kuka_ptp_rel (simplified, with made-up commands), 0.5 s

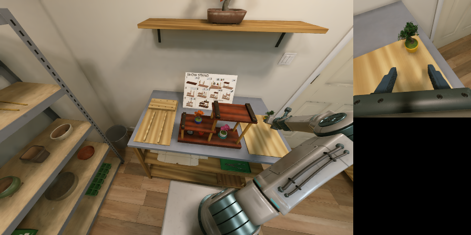R joints 56 52 25 90 8 -1 -36, 650 -419 86, 67 -25 -70, -35 -94 0, 64. Torso joints 529. Base. Camera 3 162 721, 68 10 -73, 15 -99 0

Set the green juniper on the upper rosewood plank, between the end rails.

PTP_REL {A1 -3.78, A2 4.12, A3 -2.31, A4 -6.76, A5 1.06, A6 -1.39, A7 1.29}
